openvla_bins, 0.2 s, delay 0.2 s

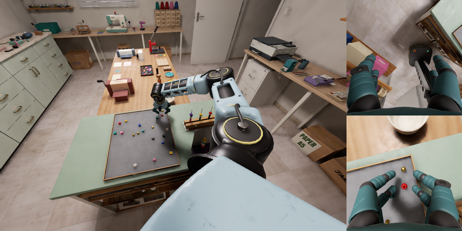R -74 -37 829, 1 38 93, 100 3 -2, 34, tips 19 -25 131, 19 26 131, -19 25 131, -19 -25 131. L -470 280 93, 0 70 72, 58 -58 57, 112, tips 19 66 131, 19 -66 131, -19 -66 131, -19 66 131. Base. Head -54 46. Camera 622, 0 -69 -72

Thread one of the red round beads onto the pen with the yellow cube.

128 131 131 128 128 128 44 128 131 128 128 126 128 128 125 128 128 131 128 128 128 128 128 128 128 255 128 128 128 128 128 128 128 128 128 128 128 128 128 128 128 128 128
